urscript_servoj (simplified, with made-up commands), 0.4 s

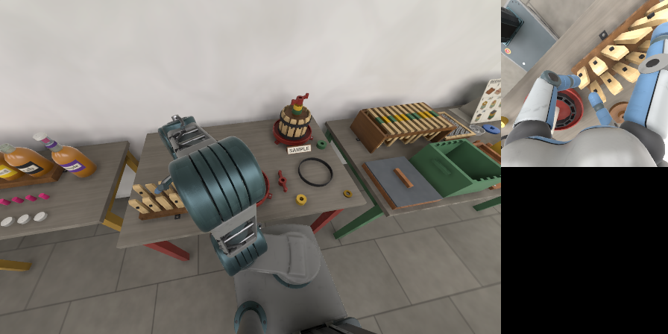R joints -72 51 -3 125 -10 56 26, 368 296 193, -1 10 -100, 100 5 0, 28, tips 0 -23 158, 124 0 138, 0 24 158, -124 0 138. Torso joints 578. Base. Head -12 54. Camera 12 148 761, 58 -12 -81, -21 -98 0
servoj([-1.2586, 0.8951, -0.0587, 2.1891, -0.1707, 0.9760, 0.4564])
rq_move(210)
set_thumb([0.000, -0.023, 0.158])
set_index([0.124, 0.000, 0.138])
set_middle([0.000, 0.024, 0.158])
set_ring([-0.124, 0.000, 0.138])
set_torso([0.578])
set_base([0.000, 0.000, 0.0000])
set_head([-0.2087, 0.9417])

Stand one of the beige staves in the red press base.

servoj([-1.2404, 0.9152, -0.0021, 2.2551, -0.1689, 0.8413, 0.4789])
rq_move(220)
set_thumb([0.000, -0.021, 0.157])
set_middle([0.000, 0.021, 0.158])
set_ring([-0.124, 0.000, 0.137])
set_base([0.000, 0.000, 0.0006])
